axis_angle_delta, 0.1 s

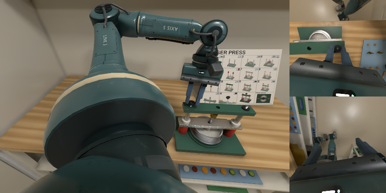R 307 -281 263, 0 0 -100, 0 -100 0, 110. L 311 337 201, -12 -17 -98, -81 59 0, 22. Base. Head 72 39. Camera 55 81 483, 23 74 -64, 95 -30 0

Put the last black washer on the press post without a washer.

right position: 0.0 0.0 0.0
left position: 0.0 0.0 -0.7; gripper: 0.1
